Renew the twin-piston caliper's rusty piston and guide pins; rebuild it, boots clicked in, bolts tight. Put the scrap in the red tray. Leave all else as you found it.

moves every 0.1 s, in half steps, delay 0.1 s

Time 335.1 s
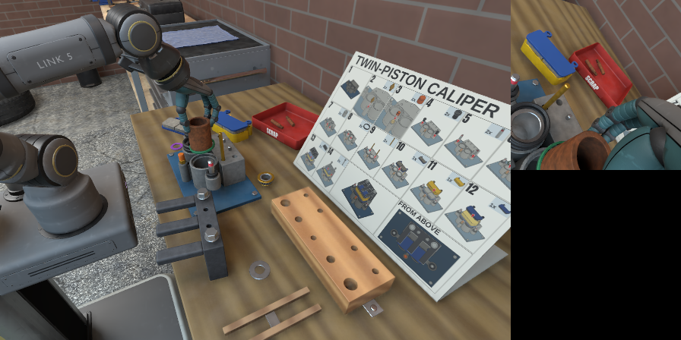C538 R468571384495600495570507571040t514514605i521566605m506566605e391537322

hold
R502494501501500498500
hold
hold
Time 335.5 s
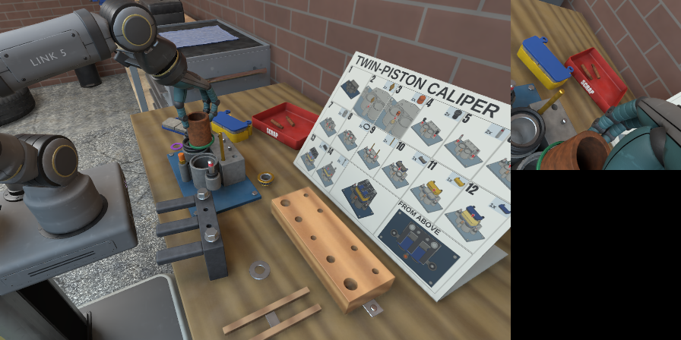C538 R468569384496600496570506571040t514514605i521566605m506566605e391538322

hold
R501514498
R499532497
R497550496
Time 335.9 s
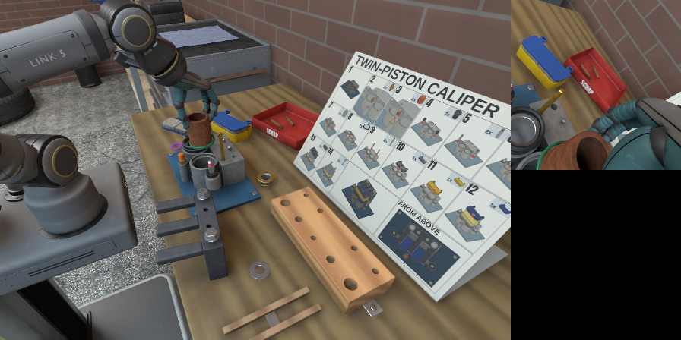C538 R468571384496600496570506571040t514514605i521566605m506566605e391538322

R497556496501500498500
R497550496
R499540497e495512488
R499528497
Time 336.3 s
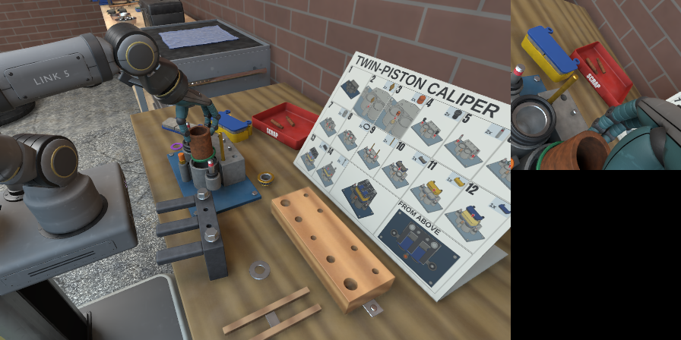C538 R468579383497600496570505571040t514514605i521566605m506566605e389539320

R501520498
R497514496
R496506495
R492502494
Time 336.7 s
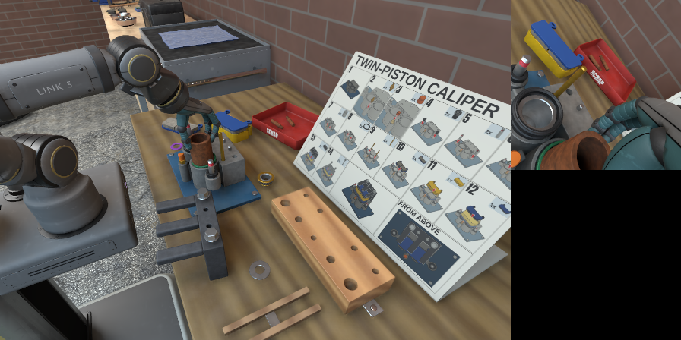C538 R468582383497600497570504571040t514514605i521566605m506566605e389541319

R491500491
hold
hold
hold
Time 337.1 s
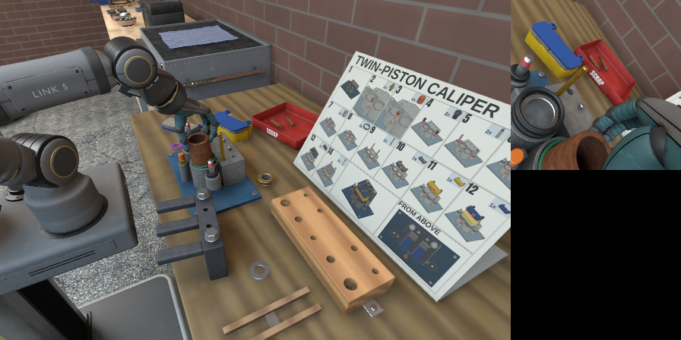C538 R467582382498600497570503571040t514514605i521566605m506567605e387541319

hold
R495502493
R493502492
R492502489
R490502488
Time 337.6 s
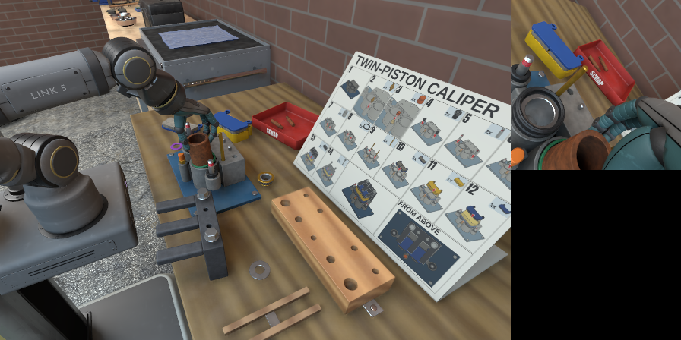C538 R467581382498600498570503571040t514515605i521567605m506567605e387542318

Rt504540483i496471492
hold
R493502492
hold
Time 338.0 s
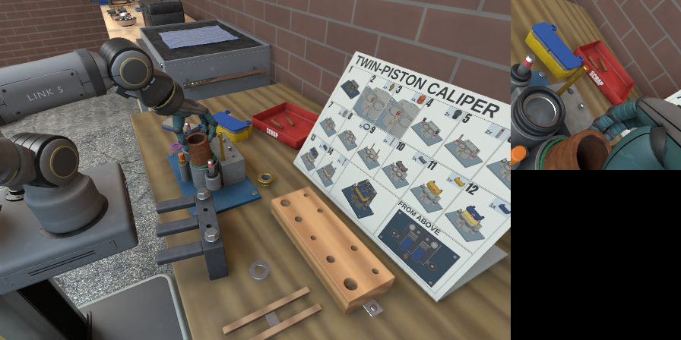C538 R466581381499600498570502571040t514515604i521568605m506568605e386542318

hold
R495502493
R495500493
R495498493
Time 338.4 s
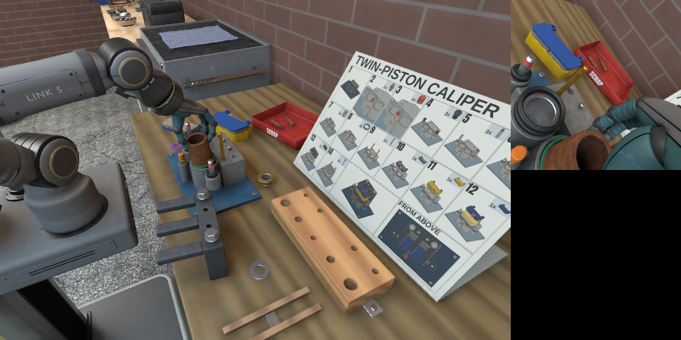C538 R466581381499600498570502571040t514515604i521568605m506568605e386543318

hold
R496496495
R496496495
hold
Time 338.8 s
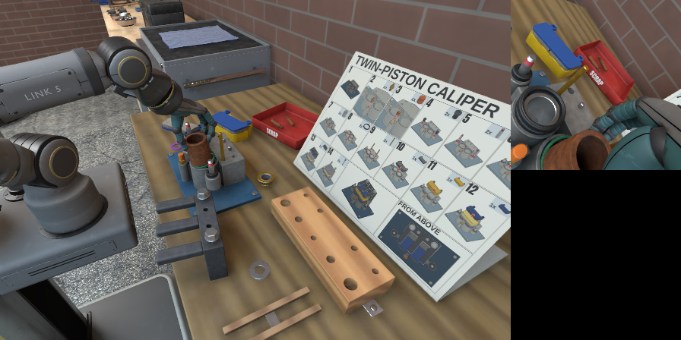C538 R466581381498600498570503571040t514515604i521567605m505568605e386542318

hold
hold
hold
R496498495
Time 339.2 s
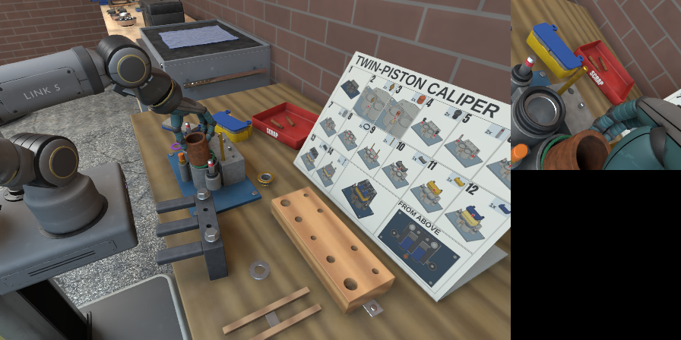C538 R466580381498600497570503571040t514515604i521567605m505568605e386542318

R495498493
R493498492
R492498489
R491494491
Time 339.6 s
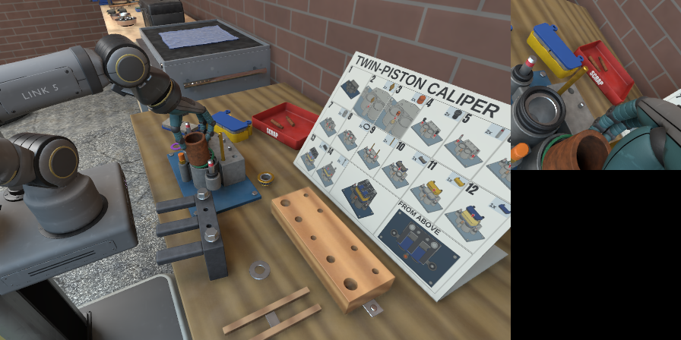C538 R465580380498600497570503571040t514515604i521567605m506568605e385543318

R491490491
R496484495
R497482496
R499484497
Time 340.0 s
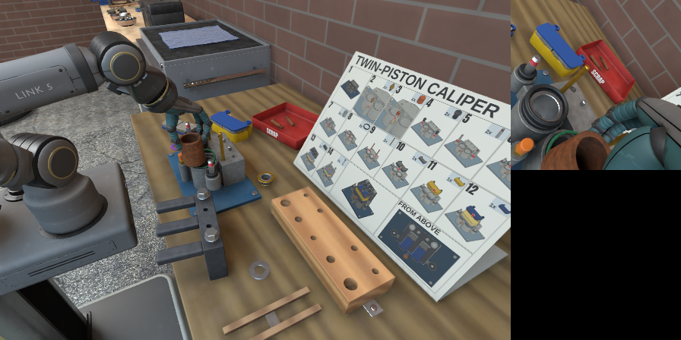C538 R464579379497600497570504571040t514514604i520566605m505566605e384543318

hold
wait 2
R502498501
hold
R504496502
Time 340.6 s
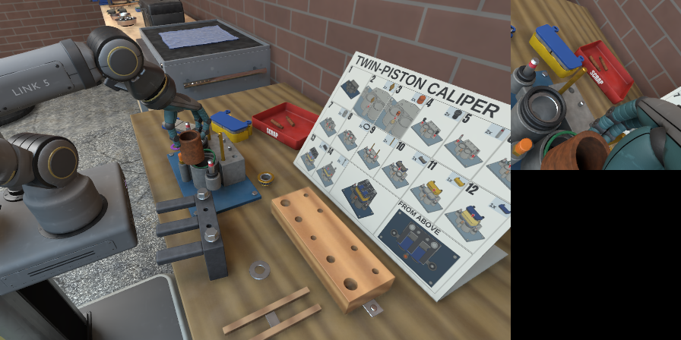C538 R464578379497600496570505571040t514514604i520566605m505566605e384543318

R508488506499500502500
R515480515498500504500t503542483i497473492
R524480524
R531486532
R536492535e542478520
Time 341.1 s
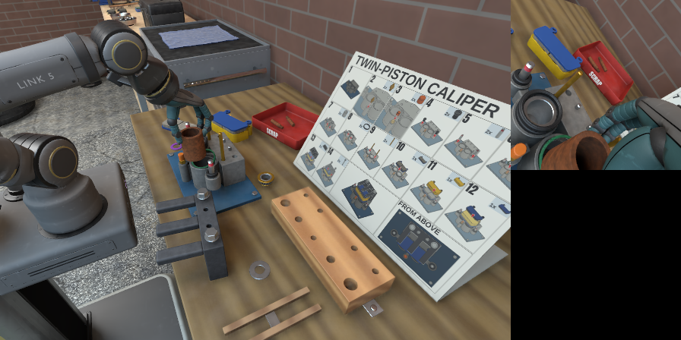C538 R466575381496600496570506571040t514514604i521566605m505566605e388540320

R536498535
R528506528
R518512518
R509518509
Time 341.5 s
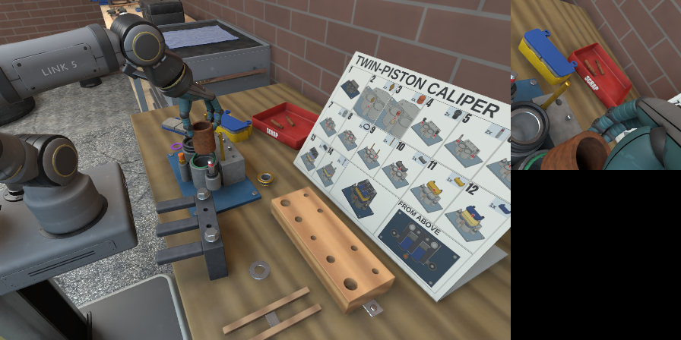C538 R470576386495600495570507571040t514514605i521566605m506566605e393537323

R503520504
R502520501
R502520501
R500520500
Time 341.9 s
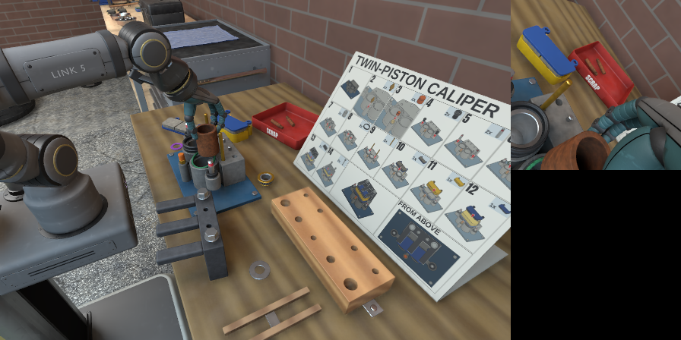C538 R471579386496600496570506571040t514514605i521566605m506566605e393537323

R500522500
R500522500
R501520498
R501516498
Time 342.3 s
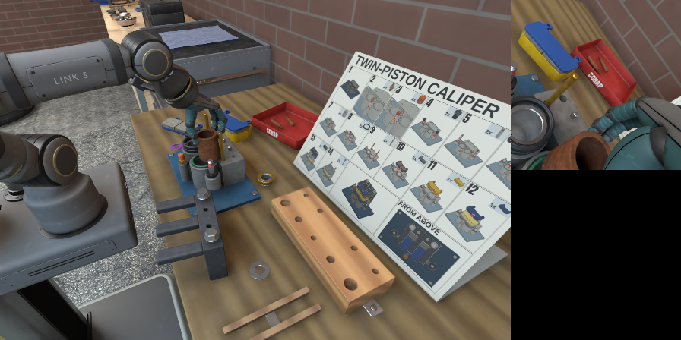C538 R471582386496600496570506571040t513514604i521566605m506566605e393537322

hold
R500510500
hold
hold
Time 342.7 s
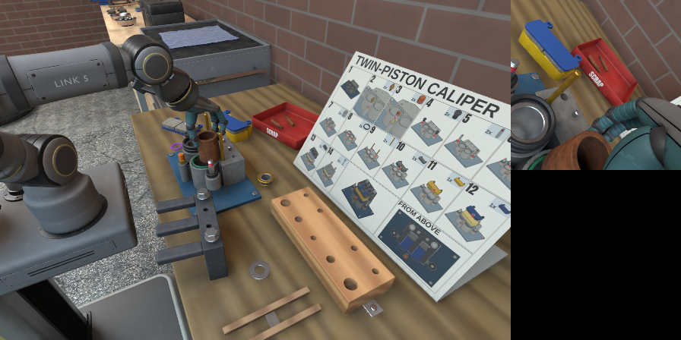C538 R471583386496600496570506571040t513514604i521565605m506566605e393537322

hold
R500498500
R498488499
R493486492
R487486486
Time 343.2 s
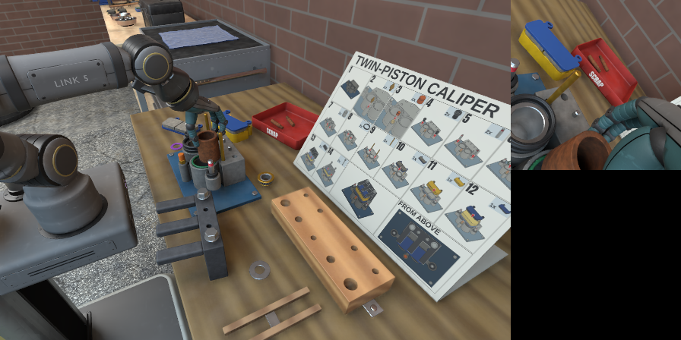C538 R471582386496600496570506571040t513513605i521565605m506566605e393537322

R482488479
R476492476e476520481
R478498477
R482502479
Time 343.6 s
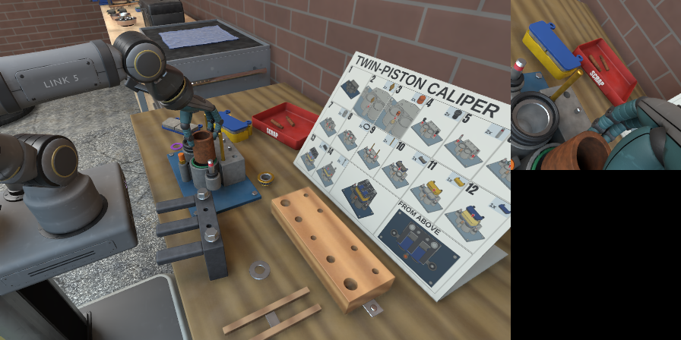C538 R468581383496600496570506571040t513513605i521565605m506566605e389540320

R489508487
R495512493
R499516497
R500516500
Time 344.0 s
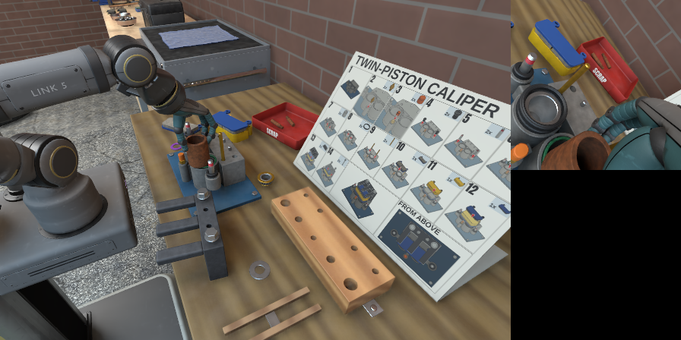C538 R466582381496600496570506571040t513513605i521565605m506566605e387541319

R500512500
Rt506542483m499479493
R500510500
hold
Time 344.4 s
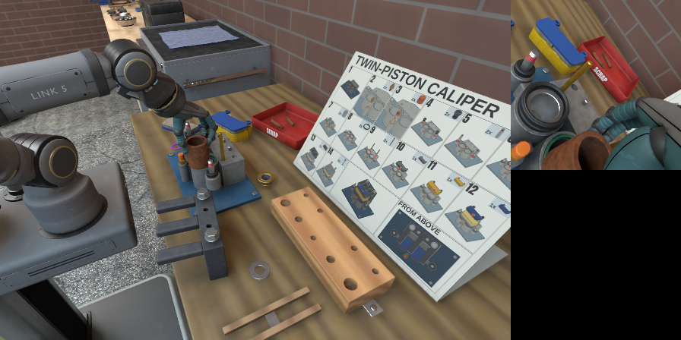C538 R466583381496600496570506571039t513513604i521565605m505566605e387541319

hold
R500496500
R500482500
R501468503
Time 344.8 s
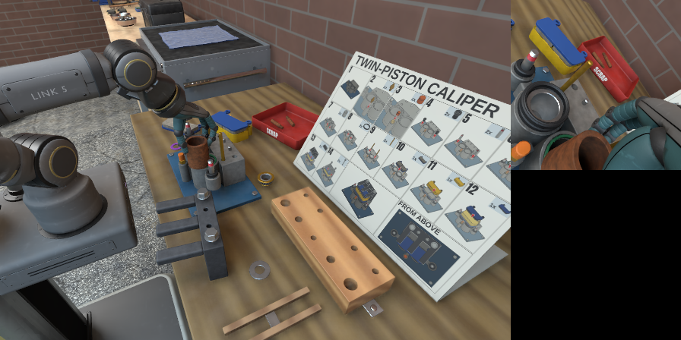C538 R466583381496600496570506571039t514513605i521565605m504566605e387541319

R504454505
R509444509
R511442513
R515444515
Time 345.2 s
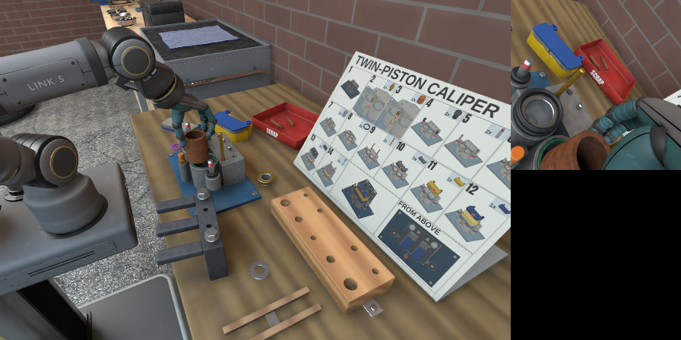C538 R466577381496600496570506571039t515513605i521565605m504565605e388539320

R513450514t502543482m501481493
R511462510e517492507
hold
hold
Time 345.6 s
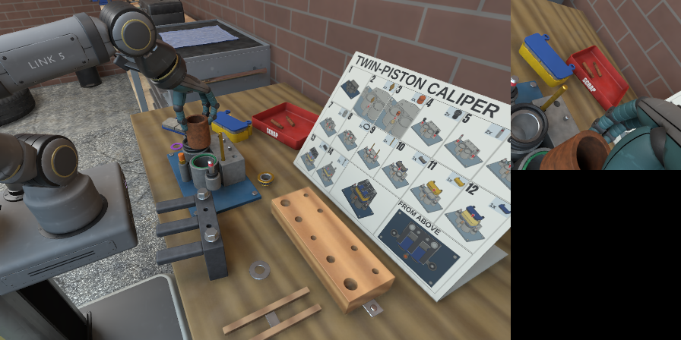C538 R468570383495600496570506571040t514513605i521565605m506566605e391537322

hold
hold
R493488514500502500500
R483478532500506500500
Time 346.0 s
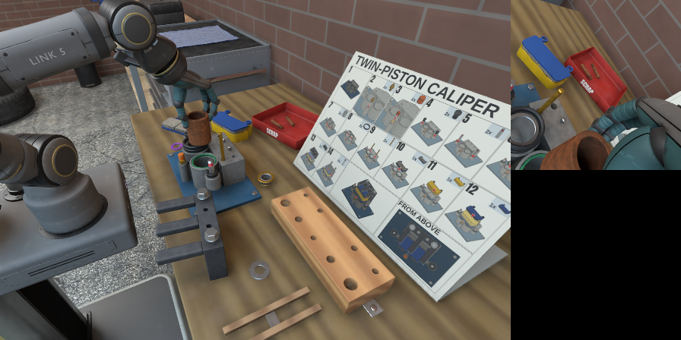C538 R468569384496600496570506571040t513513605i521565605m506566605e391537322

R468458560501510498500
R457446581501514498500
R454448587502514496500
R455458585503514499500e490472536
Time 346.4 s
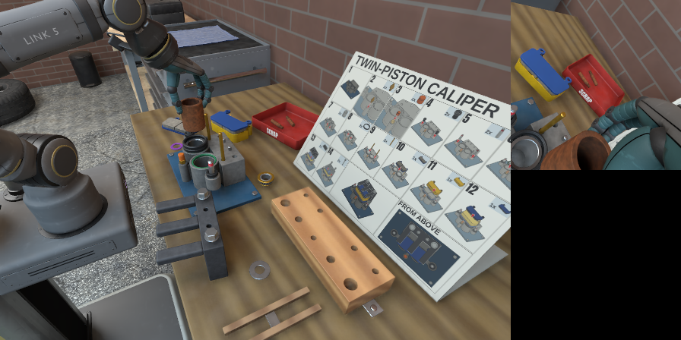C538 R463562394496600496574505567040t513513605i521565605m506566605e389533327

R453476589504516497500e490474536
R448492599504518497500e490472540
R439506615504520497500e488466548
R434514626504522497500e491462561
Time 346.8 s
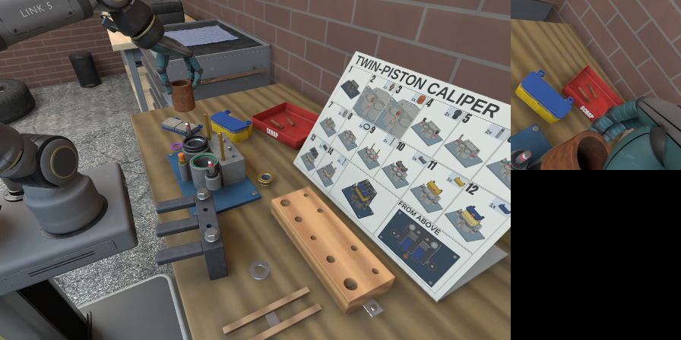C538 R455560408498600498580503560040t513513605i521565605m506566605e387528333

R437518629504524497500e494460571
R446520625504528497500e497460582
R475516609502534496500
R505512589502542496500
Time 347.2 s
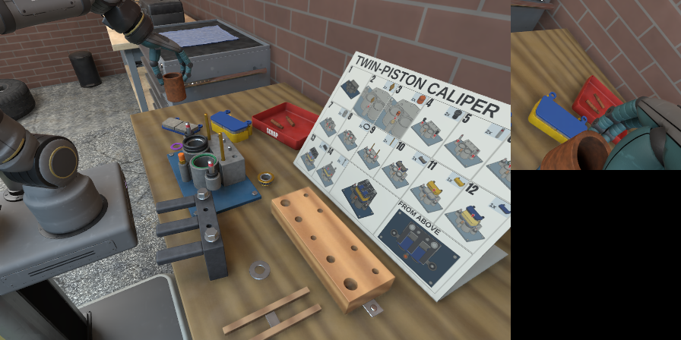C538 R447563427499600499588501548040t513513605i521565605m506566605e387522344

R538506565501548498500
R559502547503550499500
R572500535503550499500t506543482
R577498529503550499500
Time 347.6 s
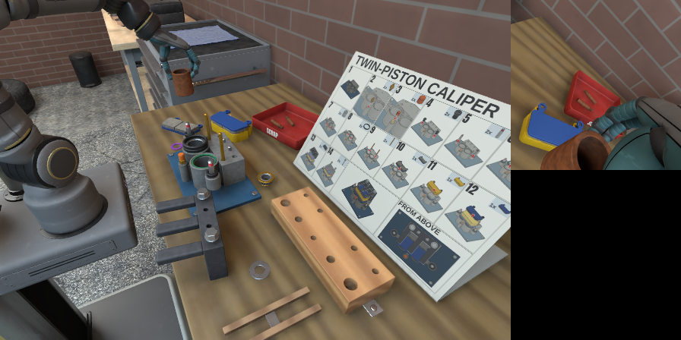C538 R453564436500600500597500525040t513513605i521565605m506566605e389518359

R579498526500552500500
R581498527500552500500
R582498525500552500500
R585498522501548498500
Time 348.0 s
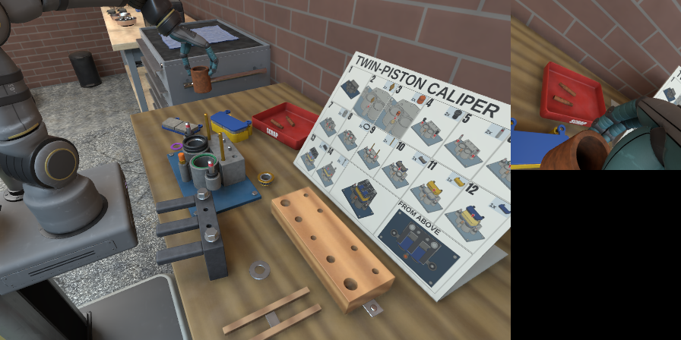C538 R465564440499600500600501498040t515513605i521565605m506566605e393518374

R588498508501536498500
R589498490501518498500
R579498469500492500500
R568498452500472500500
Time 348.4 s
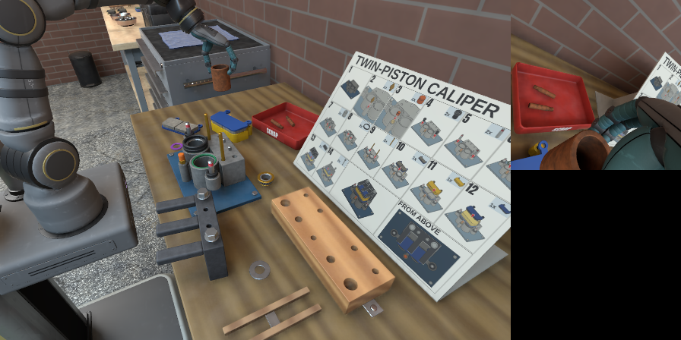C538 R478564441499600500599501484040t515513605i521565605m506566605e399520384

R556498441500458500500
R549498437501450498500t503543482
R544496437501448498500
R542496436501448498500
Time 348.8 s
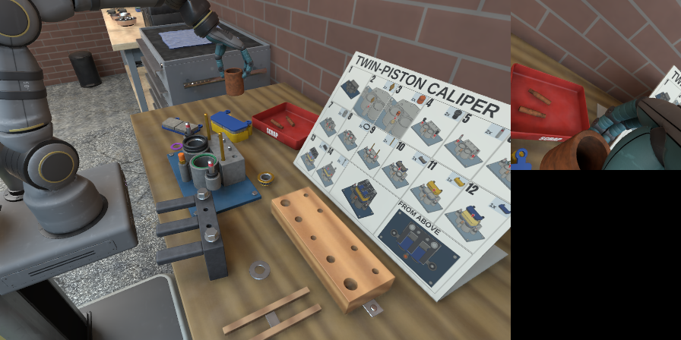C538 R486564432499600500600501507040t515513605i521565605m506566605e398519379

R542496438500448500500
R542496438500450500500
R538496445501454498500
R532496456501462498500
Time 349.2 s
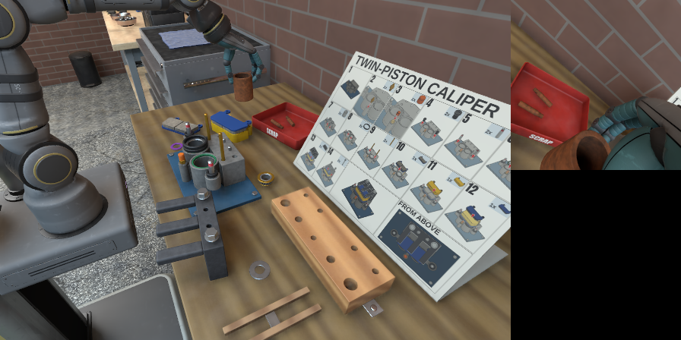C538 R492564423499600500594501533040t515513605i521565605m506566605e399518376

R522496471
hold
hold
hold
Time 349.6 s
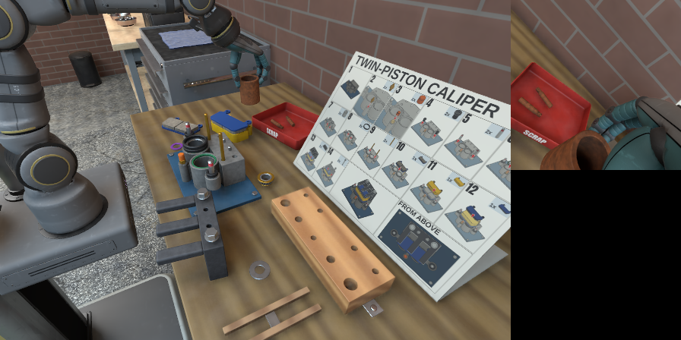C538 R495564419500600500590500543040t515513605i521565605m506566605e400518376

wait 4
R498498499
hold
hold
hold
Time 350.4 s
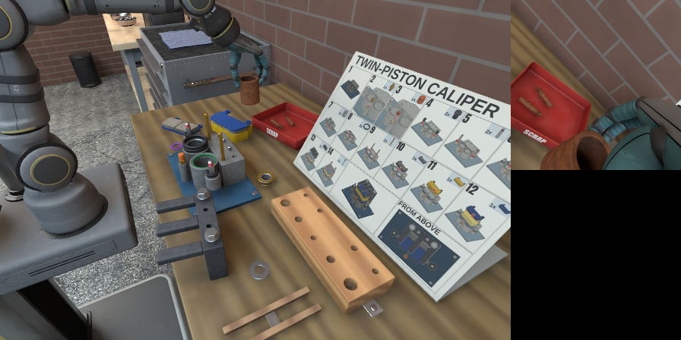C538 R494564419500600500590500543040t515513605i521565605m506566605e400518375

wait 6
R517506507500498500500
R535518516500496500500
R566536533500494500500
R593552547500494500500
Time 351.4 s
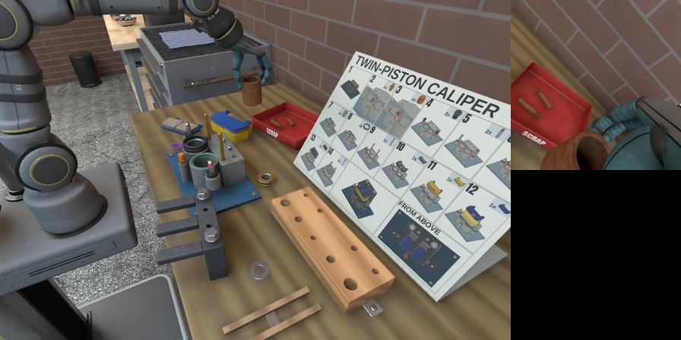C538 R498566421500600500590500544040t515513605i521565605m506566605e403519379

R612564557500492500500
R620570563501492498500
R622572564501492498500
R619570562501492498500
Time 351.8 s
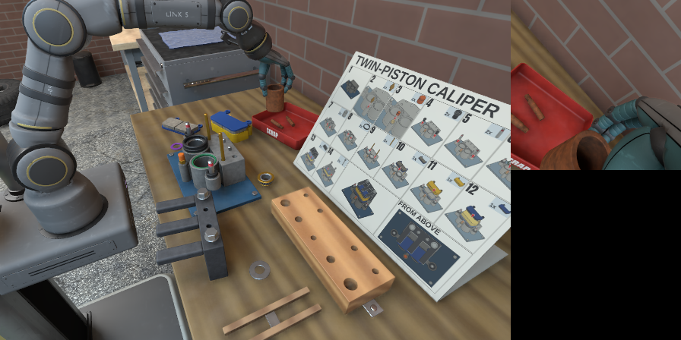C538 R515576430500600500588501548040t515513605i521565605m506566605e419528390

R602560551
R579546539501494498500
R549528523
R525512513
